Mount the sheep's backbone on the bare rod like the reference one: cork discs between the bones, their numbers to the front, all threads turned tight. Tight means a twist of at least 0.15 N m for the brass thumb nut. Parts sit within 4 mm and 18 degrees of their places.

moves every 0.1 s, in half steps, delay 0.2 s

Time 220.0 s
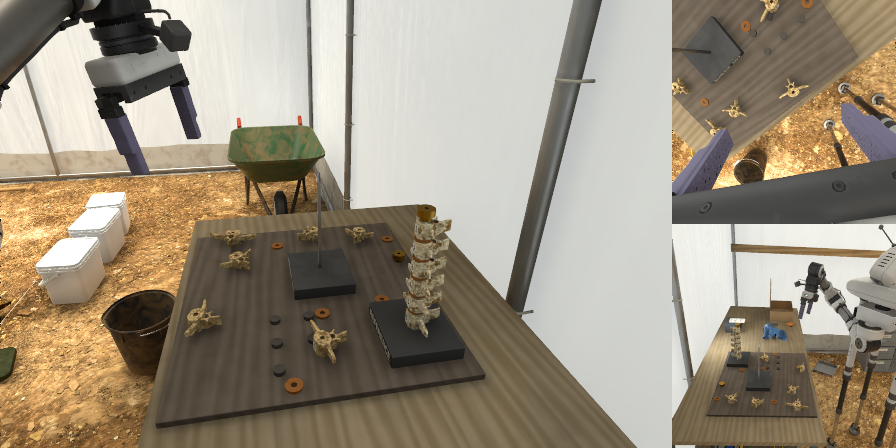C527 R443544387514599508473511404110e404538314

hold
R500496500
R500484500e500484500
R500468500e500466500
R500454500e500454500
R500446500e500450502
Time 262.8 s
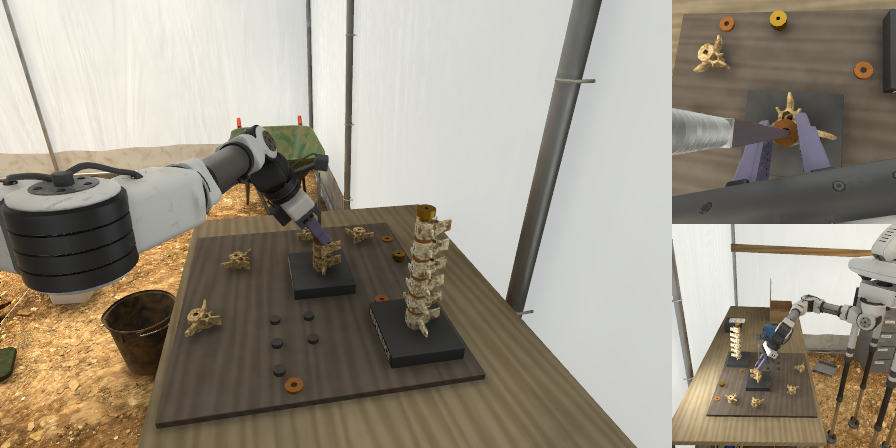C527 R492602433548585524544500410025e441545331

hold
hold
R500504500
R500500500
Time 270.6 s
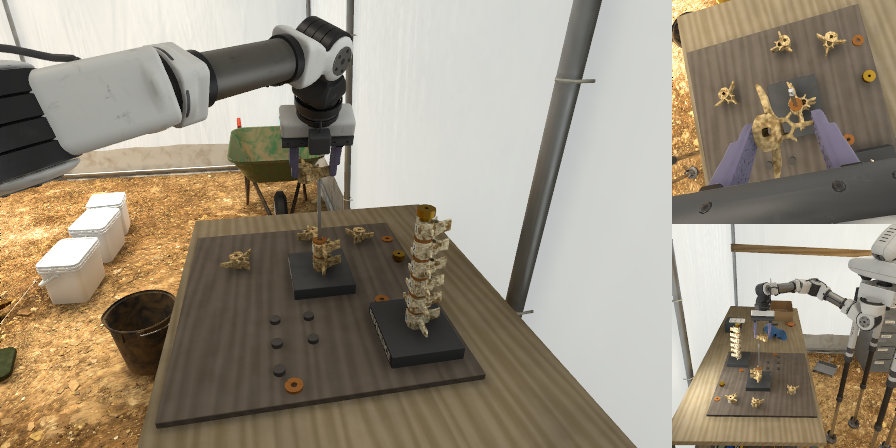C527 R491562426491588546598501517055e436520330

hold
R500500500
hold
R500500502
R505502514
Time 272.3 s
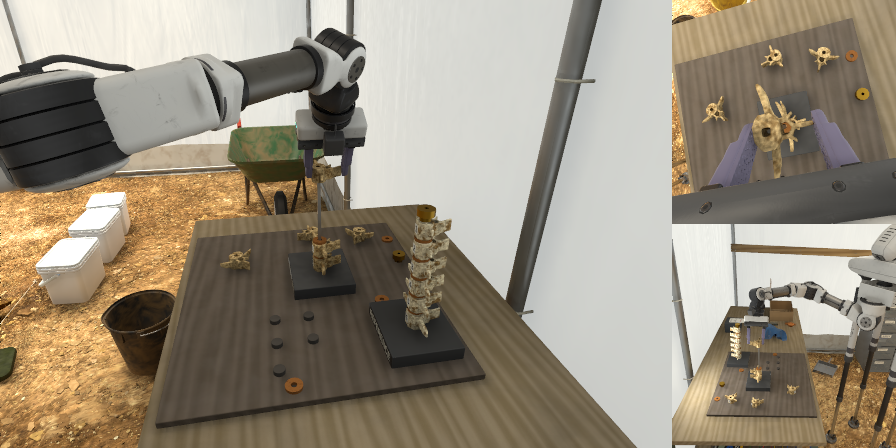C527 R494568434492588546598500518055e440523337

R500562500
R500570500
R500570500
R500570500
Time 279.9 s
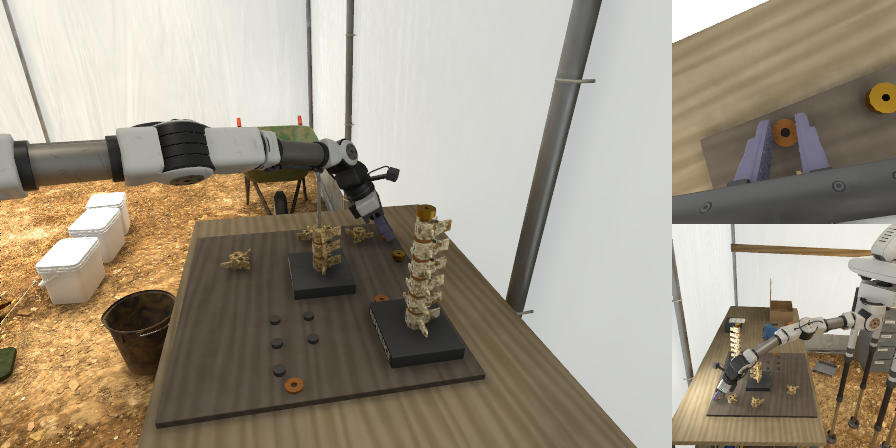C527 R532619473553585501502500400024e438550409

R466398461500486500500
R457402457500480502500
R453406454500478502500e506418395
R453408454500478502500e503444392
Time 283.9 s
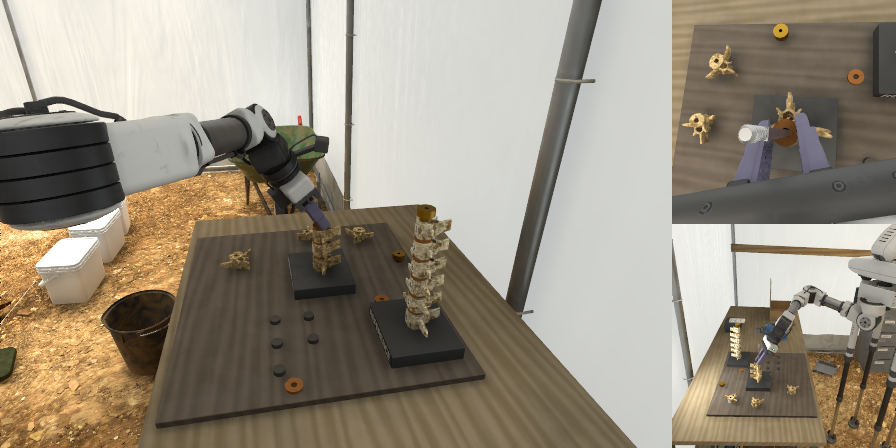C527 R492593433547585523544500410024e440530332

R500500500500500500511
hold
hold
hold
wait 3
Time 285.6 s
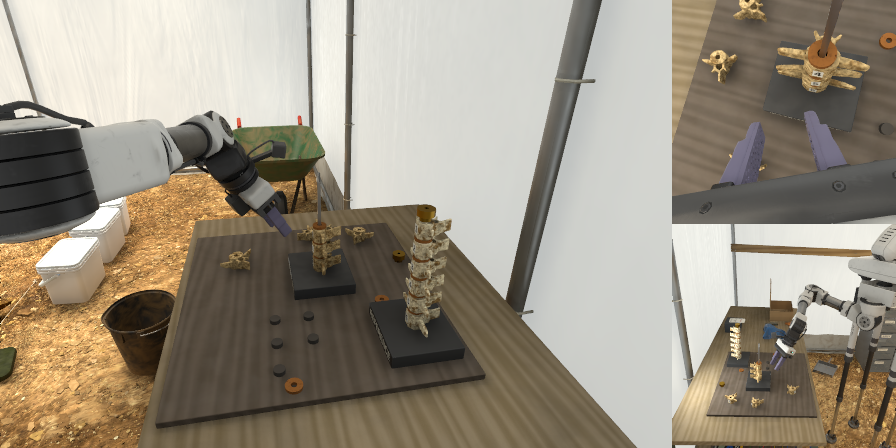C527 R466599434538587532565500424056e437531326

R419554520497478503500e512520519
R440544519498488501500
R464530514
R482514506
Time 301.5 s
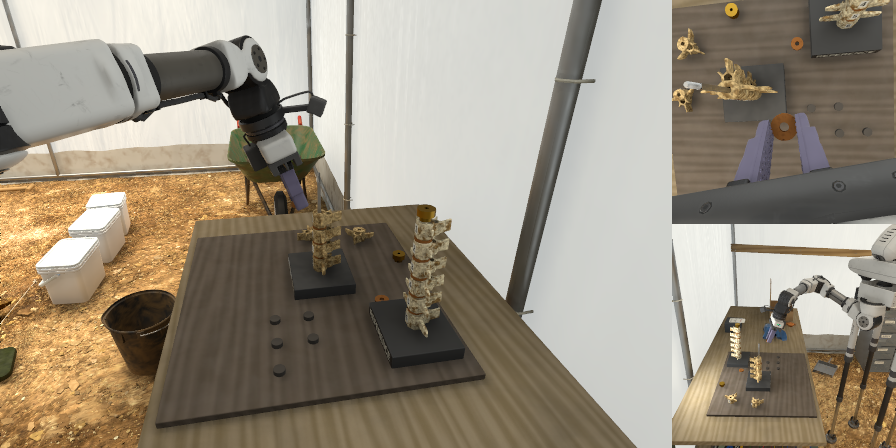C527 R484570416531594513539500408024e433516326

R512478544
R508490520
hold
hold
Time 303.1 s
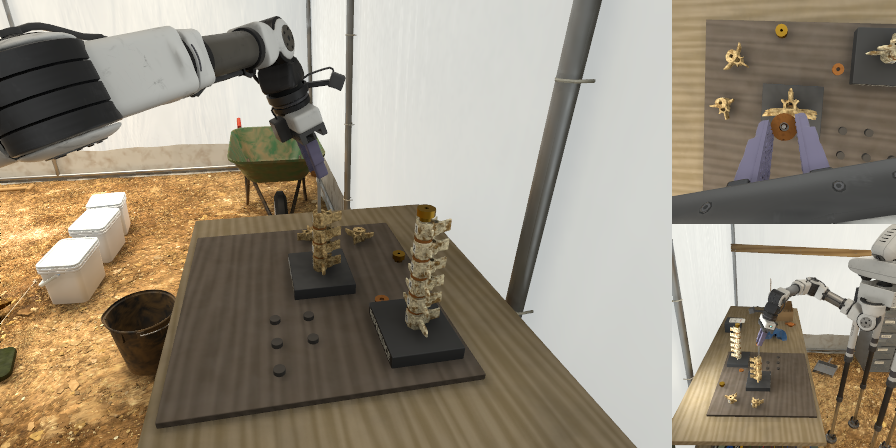C527 R491568432530594515545500410024e439517339

R500534500
R500548500
R500560500
R500554500
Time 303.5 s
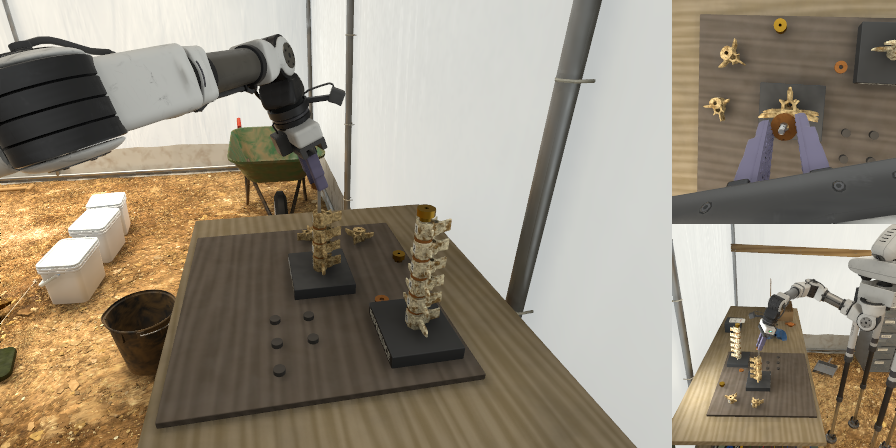C527 R491574432530594515545500410024e440519338

R500540502
R500526500
R500516500
hold
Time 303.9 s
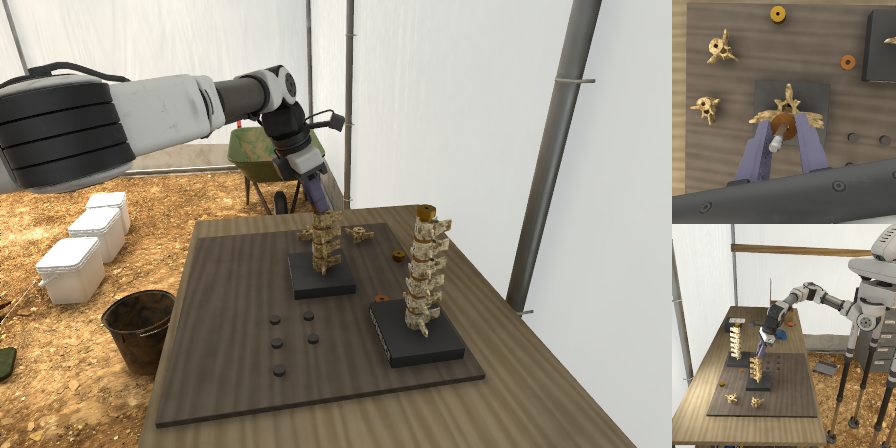C527 R491585432530594515545500410024e441524338

hold
R500502500500500500511
hold
hold
hold
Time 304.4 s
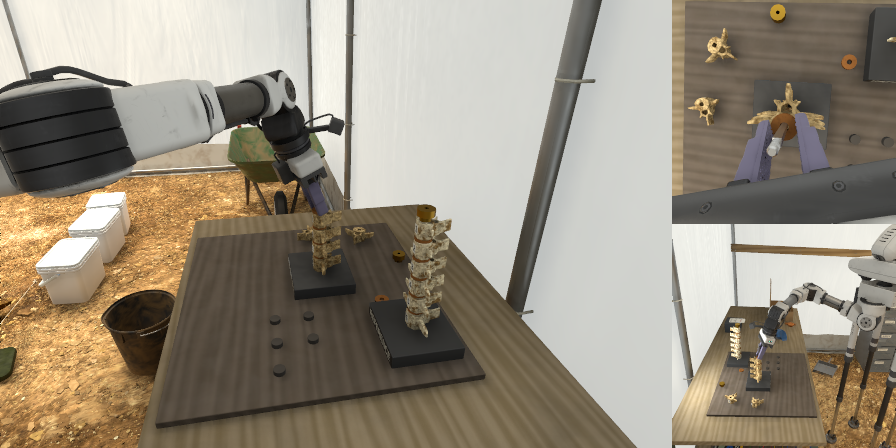C527 R491586432531594516545500411024e441525338

hold
hold
R500500500
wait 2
R487482493
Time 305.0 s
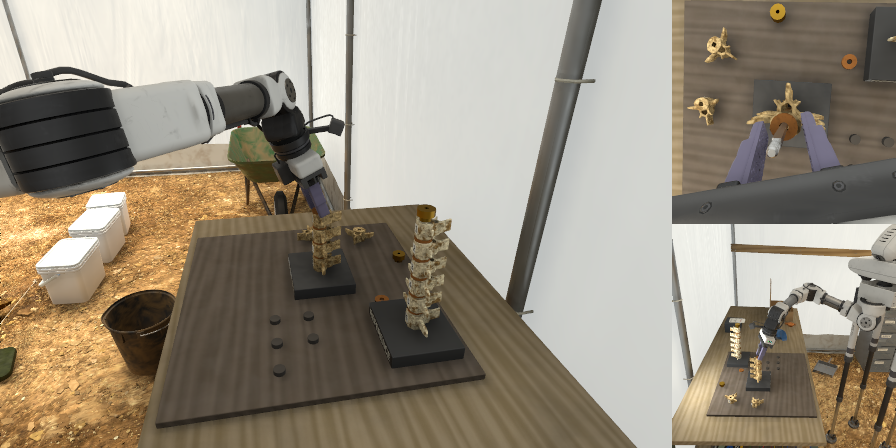C527 R491586432531594516545500411035e441525338

R474462490500502500532
R459448499
R452448513498502500500
R457470543500512500500
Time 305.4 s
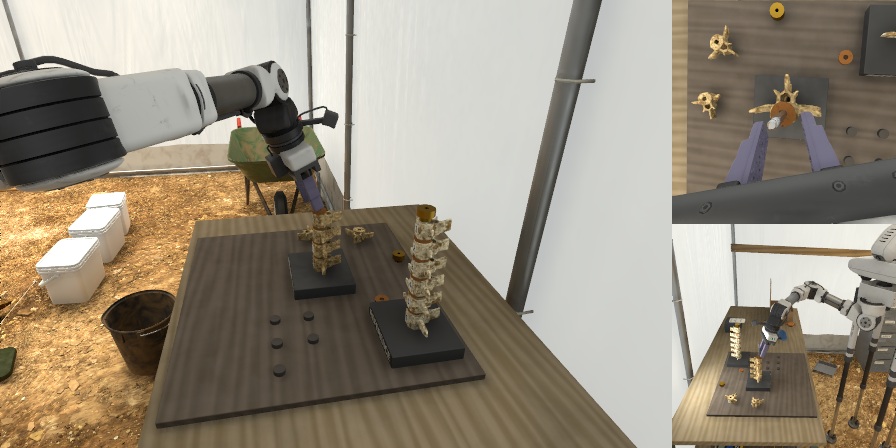C527 R487581431531594515544500410035e440523336

R471496573500522500500
R493518591500528498500
R510532597501534496500
R528542593500536498500
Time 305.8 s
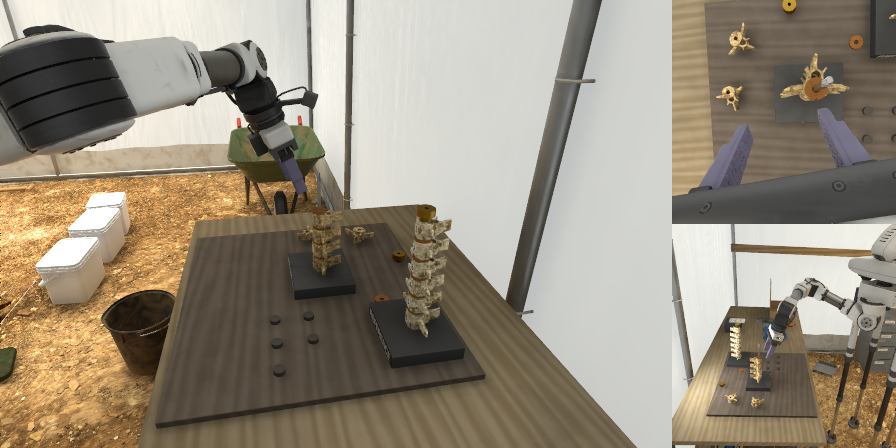C527 R480576442533594512534500406067e440517343

R542550584500536498500
R556562569501536496500
R562572551501536496500
R568578532501536496500
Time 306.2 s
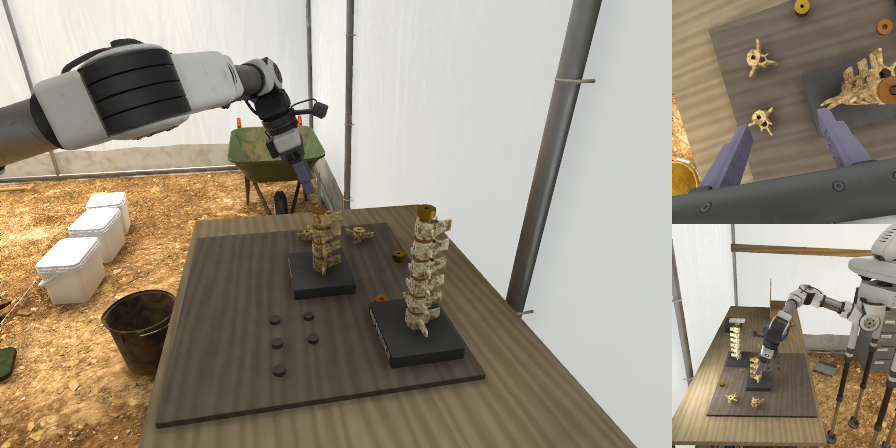C527 R486585461537593502508500400067e445521368

R569582520501536496500
R569582512499534496500
R564576509499530496500
R550558506501522496500
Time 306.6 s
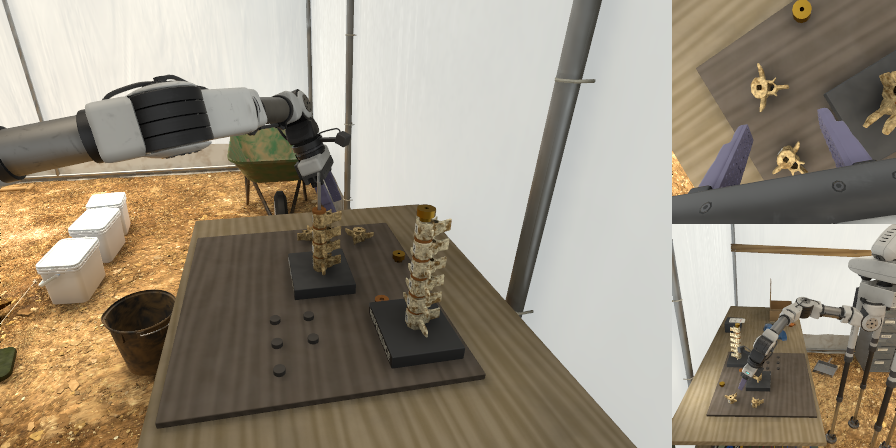C527 R500602468538592492481500402067e445532387

R534538502500512498500
R521518499
hold
hold
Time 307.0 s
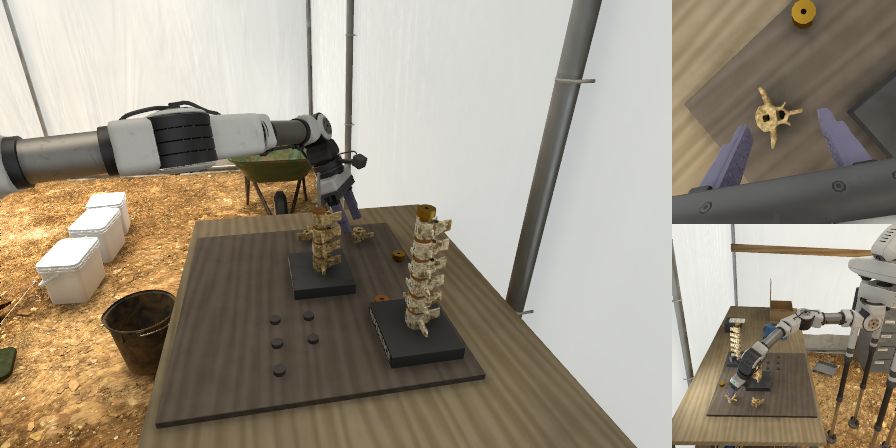C527 R509612469538592487468500405067e443543399

hold
R504504501
R508508500
R510520500
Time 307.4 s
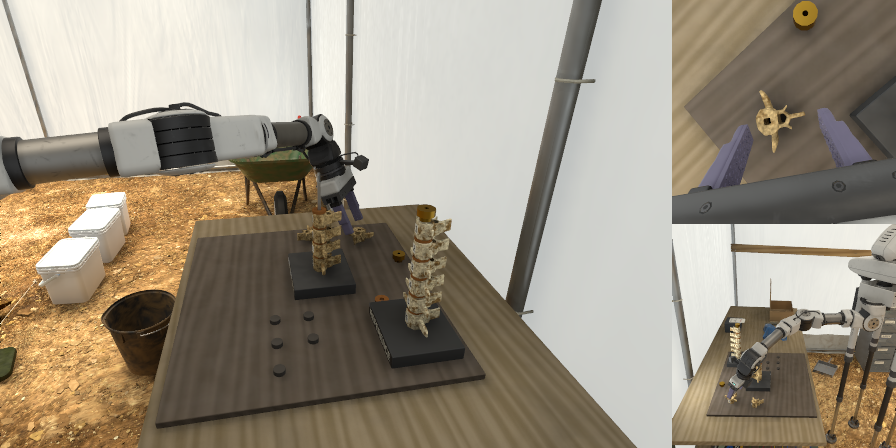C527 R510613469538591487468500405067e443543399

R510528500
R506530501
R504526501
R500520500
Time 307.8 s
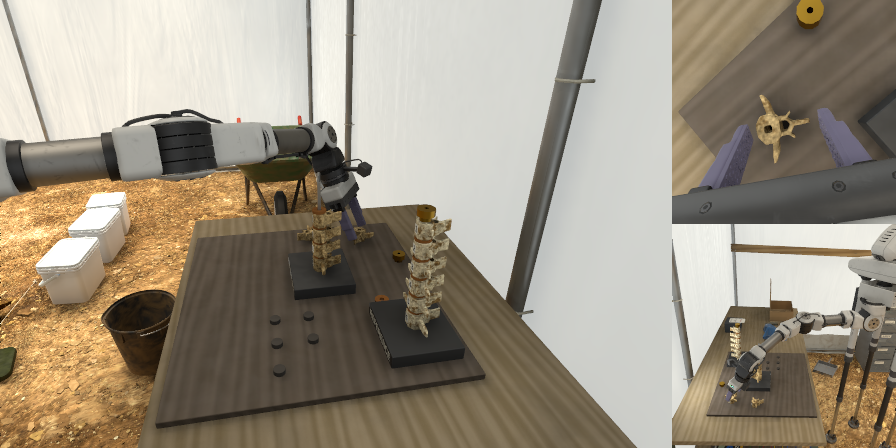C527 R512618470538591487468500405067e442547402

R500512500
R500506500
hold
hold
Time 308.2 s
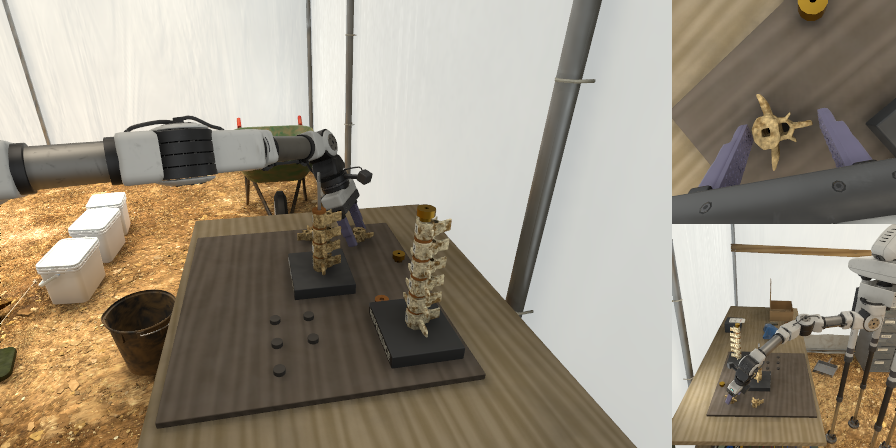C527 R512621470538591487468500405067e442549402

hold
R500500500500500500460
R500500500500500500460
R500500500500500500460
hold
R500500500500500500460
R500500500500500500490
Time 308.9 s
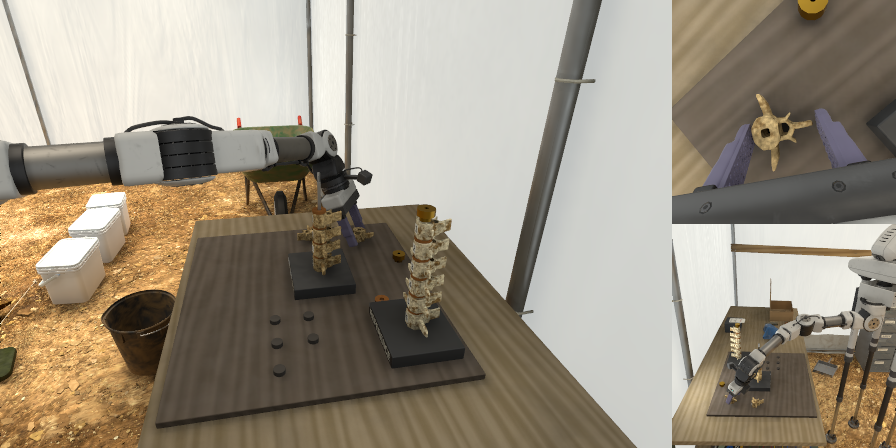C527 R512621470538591487468500405054e442549402

R500500500500500500490
R500500500500500500490
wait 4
R500476500500498500500
R500454500500494500500
R499440498500482500500
R497442495500470500500
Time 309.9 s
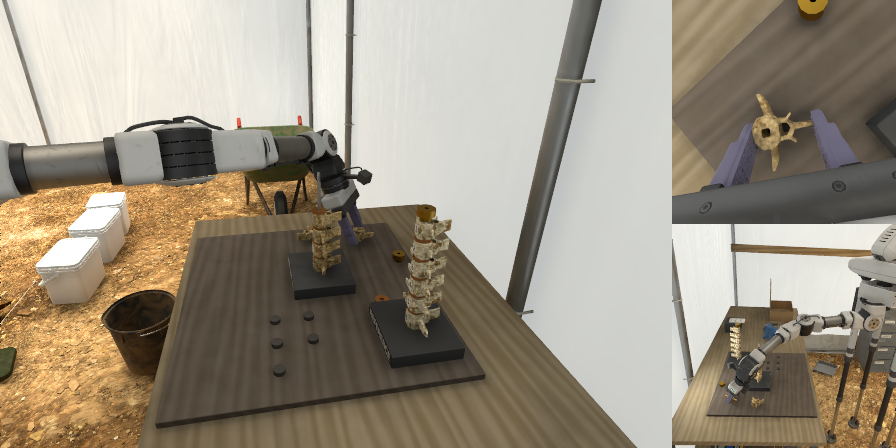C527 R512620470539591487469500405053e442548402

R497448495500462500500
R497454495500460500500
R495458495500462500500
R494460492500462500500
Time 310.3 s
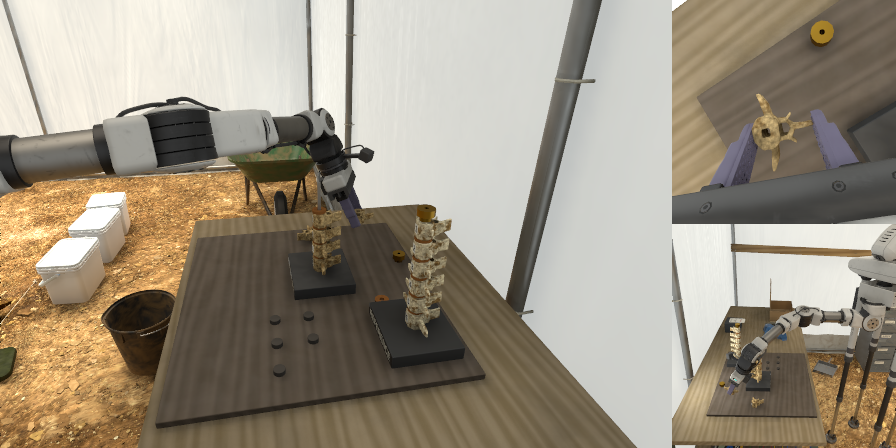C527 R512606469541591496492500400053e445538391

R492462490500460500500
R493462488500460500500
R493462486500462500500
R491462486500462500500
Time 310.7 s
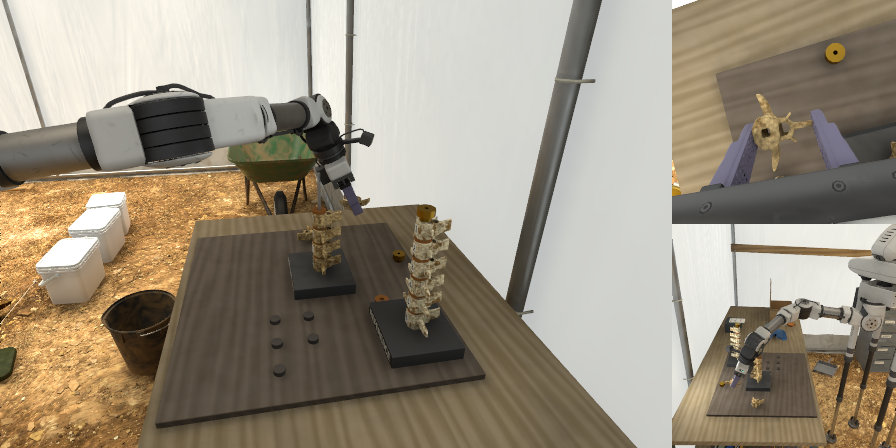C527 R510599467540591506517499401053e447534382

R489464485500462500500
R490464483500462502500
R490464481500460502500
R488464481502460500500
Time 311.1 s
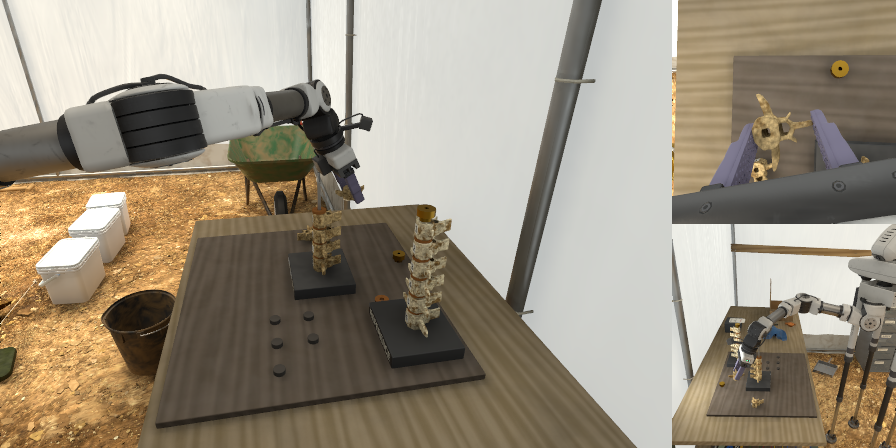C527 R508591464537591518544499410053e447530372

R488466481500462500500
R488466481500462500500
R486466480500462500500
R486468480500460500500
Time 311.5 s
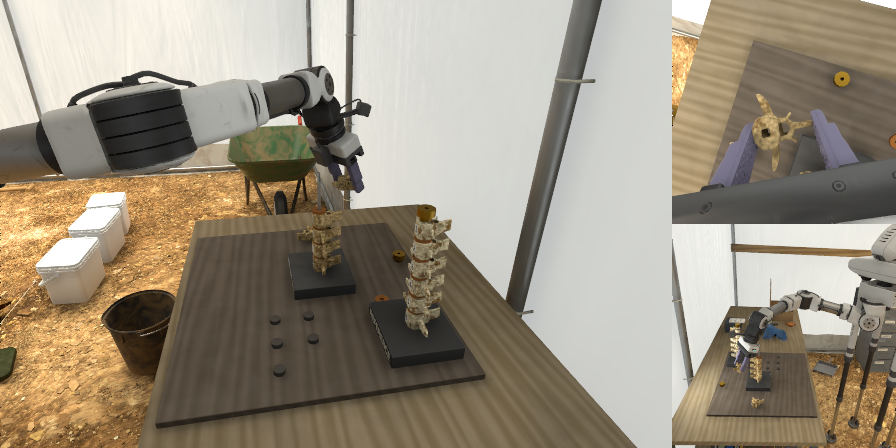C527 R506582460529591528571500429053e447529361

R486468480500460500500
R485468478500462500500
R482466479500462500500
R480468479500460500500
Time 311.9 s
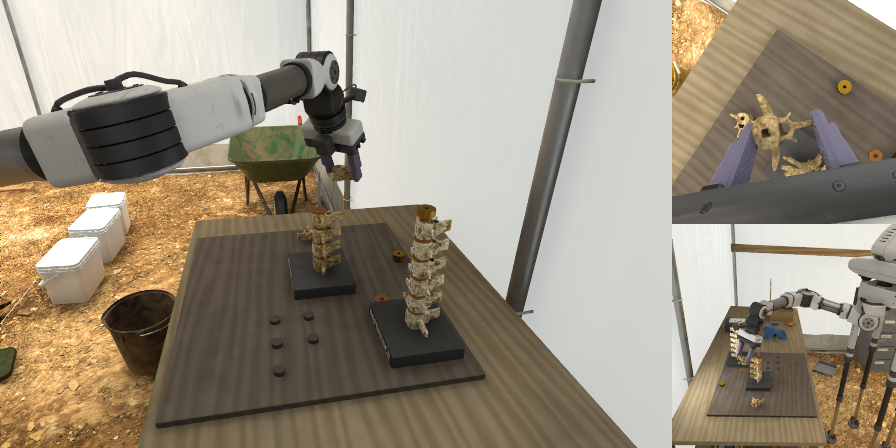C527 R503576456521591535586500450053e446529356

R481470477500460502500
R479472475500462502500
R477474474500462500500
R476478472498462500500
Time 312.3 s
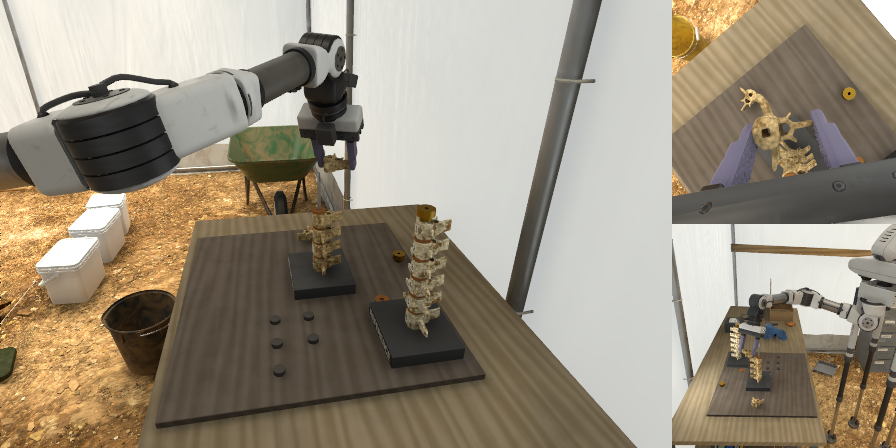C527 R499568450508591540598500480053e446530351

R476478470498462500500
R478480470500466500500
R483482469500474500500
R484486474500484500500
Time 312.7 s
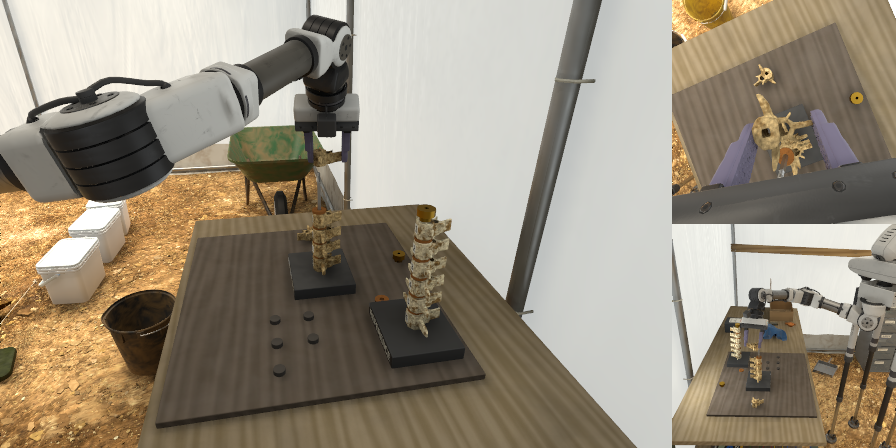C527 R494564445498591540600500505053e445530348

R489492485500492500500
hold
hold
R502500500
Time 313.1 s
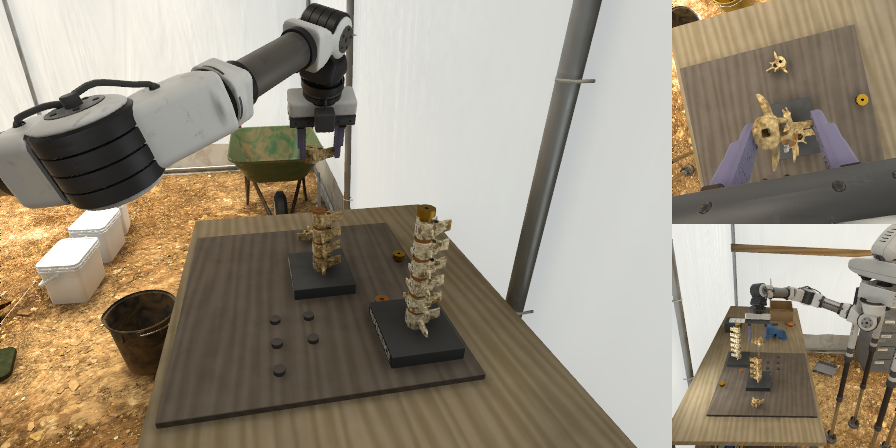C527 R491561440493591540598499518053e444530344

R503500497
R508502483
R515504471
R517506469
